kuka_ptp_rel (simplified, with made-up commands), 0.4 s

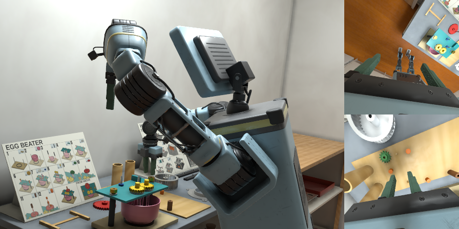R joints 122 64 -121 77 97 -76 128, 497 -532 934, -4 -6 -100, -89 45 1, 32. L joints 151 31 -90 88 -53 112 -116, 407 161 1331, 0 0 -100, 0 -100 0, 110. Torso joints 466. Base. Camera -104 1510 1544, 24 -96 -16, -96 -26 9

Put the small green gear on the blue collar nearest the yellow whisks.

R: PTP_REL {A1 -10.13, A2 -4.17, A3 3.61, A4 -21.34, A5 8.85, A6 4.47, A7 -3.23}
